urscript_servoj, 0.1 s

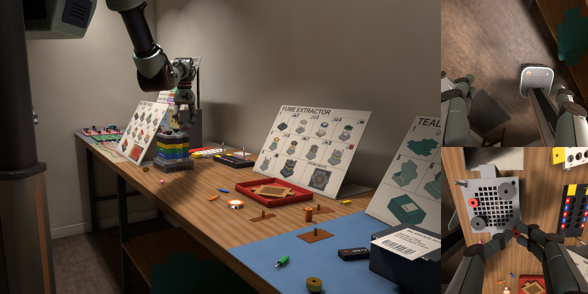R joints 29 6 74 5 -103 49, 570 -283 186, 0 0 -100, 64 -77 0, 5, tips 0 -11 145, 12 11 147, -12 10 147. L joints -5 24 123 27 -115 104, 367 309 222, 0 0 -100, 0 -100 0, 126, tips 0 75 145, 12 -74 147, -12 -74 147. Torso joints 892. Base. Camera -797 -615 350, 97 13 -18, 14 -99 0
servoj([0.5122, 0.1039, 1.2906, 0.0934, -1.7976, 0.8528]) # right
rq_move(244) # right
set_thumb([0.000, -0.011, 0.145]) # right
set_index([0.012, 0.011, 0.147]) # right
set_middle([-0.012, 0.010, 0.147]) # right
servoj([-0.0894, 0.4247, 2.1515, 0.4709, -2.0074, 1.8233]) # left
rq_move(0) # left
set_thumb([0.000, 0.075, 0.145]) # left
set_index([0.012, -0.074, 0.147]) # left
set_middle([-0.012, -0.074, 0.147]) # left
set_torso([0.892])
set_base([0.000, 0.000, 0.0000])

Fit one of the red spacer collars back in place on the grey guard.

rq_move(255) # right
set_thumb([0.000, -0.007, 0.143]) # right
set_index([0.012, 0.008, 0.145]) # right
set_middle([-0.012, 0.006, 0.145]) # right
